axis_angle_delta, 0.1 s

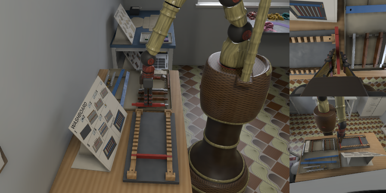R 469 301 103, 1 -1 -100, 25 -97 1, 11. Base. Camera 155 1376 950, 24 -77 -59, -96 -29 -1

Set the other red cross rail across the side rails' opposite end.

position: -3.0 3.8 -0.4; rotation: 0.38 0.37 -0.85 0.6; gripper: 0.0
base: 0.0 0.0 0.0
